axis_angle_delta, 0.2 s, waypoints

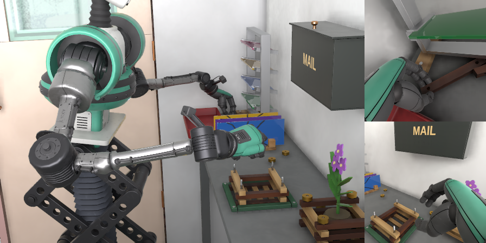R 454 -297 213, 7 70 -71, 84 34 43, 32, tips 15 23 125, 24 71 126, 6 70 125, -10 40 66, -22 39 59. L 428 682 17, 19 -16 -97, -64 -77 0, 13, tips 16 -34 123, 24 -63 125, 6 -62 125, -11 -43 56, -22 -42 50. Base. Camera 402 -1432 641, -8 95 -29, 100 8 -4

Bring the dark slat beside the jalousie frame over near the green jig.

right position: 0.0 0.0 0.0; gripper: 3.3; thumb: 0.0 0.0 0.0; index: 0.0 0.0 0.0; middle: 0.0 0.0 0.0; ring: 0.0 0.0 -0.1; little: 0.0 0.0 0.0
left position: 0.2 -1.0 0.0; rotation: 0.00 0.01 -1.00 1.0; gripper: 0.0; thumb: 0.0 -1.6 -0.6; index: -0.1 0.7 -0.2; middle: 0.0 0.8 -0.3; ring: 0.0 0.0 0.0; little: 0.0 0.0 0.0
base: 0.0 0.0 0.0
